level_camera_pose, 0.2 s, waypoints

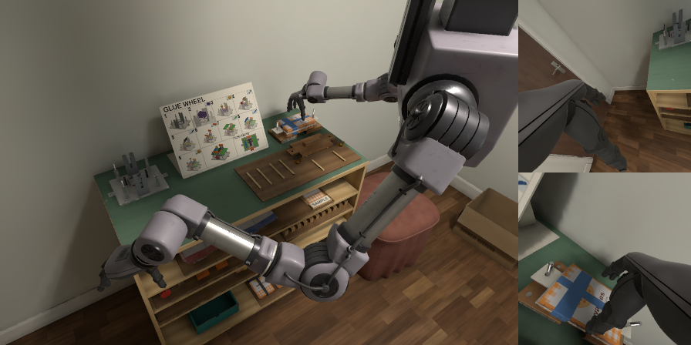R 181 852 1417, 1 100 -2, -53 2 85, 86, tips 15 -3 125, 25 96 127, 5 101 126, -16 101 122, -38 94 107. L -272 697 439, 0 100 0, 96 0 -26, 96, tips 15 12 123, 26 -105 124, 5 -106 125, -16 -106 122, -40 -102 103. Base. Camera 954, 0 65 76, 100 -1 0
R545713604501600498447502585086t500500500i500500500m500500500r500500500l500500500 L432674360500600500596500474096t500500500i500500500m500500500r500500500l500500500 B500500500

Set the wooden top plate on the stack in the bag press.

R549712597501600499444502583071t500510500i499494499m500489500r501489500l502492502
